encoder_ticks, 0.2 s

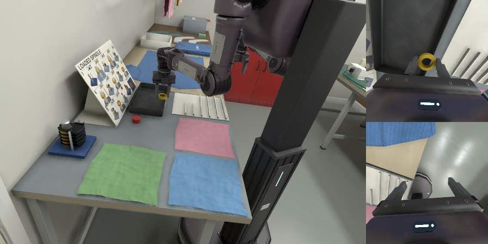R joints 14 -9 17 87 -57 -105 41, 495 -214 148, 0 0 -100, 0 -100 0, 110. L joints -3 -1 6 94 10 -90 -30, 434 274 73, 0 -1 -100, -23 -97 1, 46. Torso joints 900. Base. Camera -538 678 606, 73 -41 -55, -42 -90 12
2211,1948,2242,3037,1402,855,2517,110,2014,2040,2118,3112,2167,1021,1709,46,900,0,0,2048

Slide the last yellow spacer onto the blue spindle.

2211,1948,2242,3037,1402,855,2517,110,1994,2034,2203,3137,2169,1016,1693,36,900,0,0,2048
